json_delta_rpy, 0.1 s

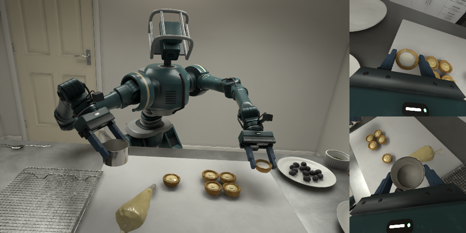R 403 -559 1058, 68 24 -69, 37 -93 4, 78. L 694 -192 995, 66 -57 -49, -66 -76 0, 58. Camera 968 -914 1418, -64 68 -36, 71 70 6

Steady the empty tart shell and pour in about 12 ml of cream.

{"right": {"position": {"x": -11.2, "y": -18.7, "z": -2.4}, "rotation": {"roll": 0.4, "pitch": 0.2, "yaw": -4.0}, "grip": 0.62}, "left": {"position": {"x": 1.3, "y": -0.1, "z": -11.2}, "rotation": {"roll": 0.0, "pitch": -0.1, "yaw": 0.2}}}
